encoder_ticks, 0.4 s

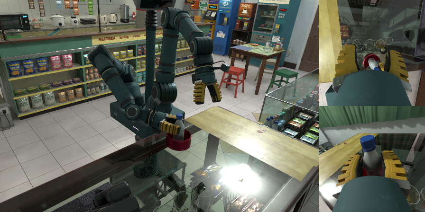R joints -39 67 27 91 87 39 36, 239 458 85, -49 87 -9, 87 49 0, 40. L joints 72 -29 8 117 -8 46 -159, 199 553 223, 18 43 -88, 98 -14 12, 62. Torso joints 161. Camera 862 1005 575, -61 -66 -44, -74 67 4
1604,2808,2359,3087,3043,2497,2452,40,2863,1724,2134,3375,1958,2568,241,62,161

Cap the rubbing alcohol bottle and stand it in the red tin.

1606,2816,2359,3087,3045,2497,2442,30,2862,1724,2133,3375,1958,2568,241,60,161
